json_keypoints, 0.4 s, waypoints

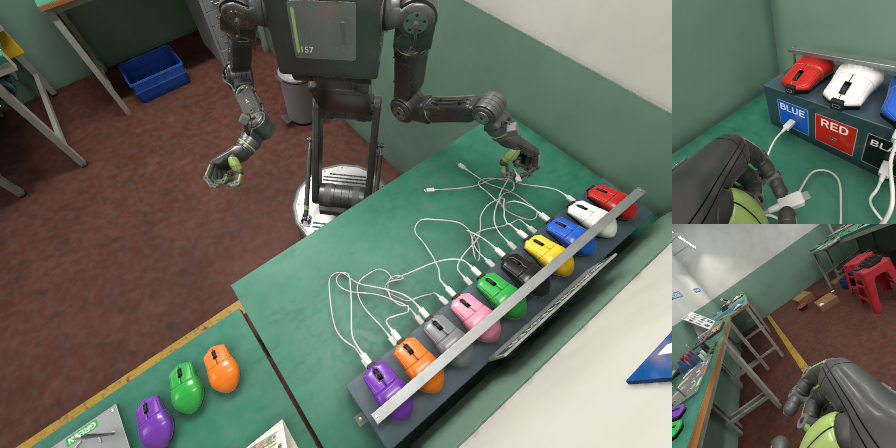R 409 -258 102, 92 16 -35, 17 -99 -1, 10, tips 18 29 106, 18 64 107, 6 43 74, -10 40 66, -22 39 60. L 254 558 83, 48 10 -87, 20 -98 -1, 2, tips 18 -34 107, 19 -57 108, 6 -45 63, -10 -43 55, -22 -42 51. Base. Camera 878 186 855, -47 -12 -87, -16 99 -5
{"right": {"points": [298.0, -277.7, 143.9, 406.2, -243.9, 101.9, 411.2, -273.0, 101.7], "thumb": [17.5, 29.2, 105.9], "index": [18.1, 64.0, 107.2], "middle": [6.0, 43.5, 74.4], "ring": [-9.8, 40.5, 66.1], "little": [-21.7, 39.2, 59.9]}, "left": {"points": [196.2, 546.0, 188.0, 256.0, 547.1, 83.4, 251.6, 569.2, 83.5], "thumb": [18.4, -33.5, 106.6], "index": [18.6, -56.8, 108.5], "middle": [6.5, -45.2, 62.7], "ring": [-9.8, -42.9, 55.5], "little": [-21.9, -41.8, 50.7]}, "base": [0.0, 0.0, 0.000]}

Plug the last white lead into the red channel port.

{"right": {"points": [297.9, -277.2, 143.8, 406.1, -243.2, 101.9, 411.2, -272.6, 101.7], "thumb": [17.5, 29.0, 106.0], "index": [18.0, 64.1, 107.2], "middle": [6.0, 43.5, 74.5], "ring": [-9.6, 40.5, 65.9], "little": [-21.2, 39.3, 59.5]}, "left": {"points": [233.8, 566.2, 160.2, 286.8, 599.6, 57.3, 273.9, 614.9, 57.6], "thumb": [19.4, -47.5, 98.7], "index": [21.3, -42.0, 99.5], "middle": [6.5, -45.2, 62.6], "ring": [-10.0, -42.2, 56.0], "little": [-21.1, -41.4, 50.8]}, "base": [-0.1, 0.1, 0.000]}
